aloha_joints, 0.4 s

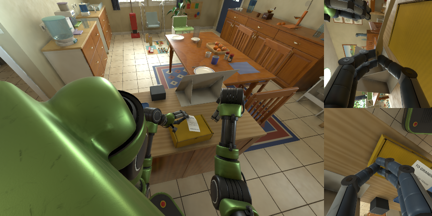R joints -42 44 81 -17 -89 -148, 590 205 1001, -1 11 -99, -99 -12 0, 0, tips 0 -4 146, 12 4 147, -12 4 147. L joints 39 -12 139 31 -101 -42, 475 327 982, 94 -27 -21, -20 6 -98, 0, tips 0 7 145, 12 -8 146, -12 -5 146. Torso joints 555. Base. Head 51 48. Camera 83 64 1559, 42 52 -74, 78 -63 0
[0.684, -0.211, 2.432, 0.541, -1.767, -0.729, 0.00, 0.000, 0.007, 0.145, 0.012, -0.008, 0.146, -0.012, -0.005, 0.146, -0.725, 0.773, 1.421, -0.300, -1.546, -2.592, 0.00, 0.000, -0.004, 0.146, 0.012, 0.004, 0.147, -0.012, 0.004, 0.147, 0.555, 0.000, 0.000, 0.000, 0.887, 0.834]

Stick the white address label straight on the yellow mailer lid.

[0.598, -0.143, 2.370, 0.533, -1.766, -0.710, 0.00, 0.000, 0.002, 0.143, 0.012, -0.003, 0.144, -0.012, 0.001, 0.143, -0.679, 0.781, 1.410, -0.313, -1.550, -2.574, 0.00, 0.000, -0.003, 0.145, 0.012, 0.003, 0.146, -0.012, 0.002, 0.146, 0.555, -0.007, -0.015, 0.055, 0.887, 0.834]
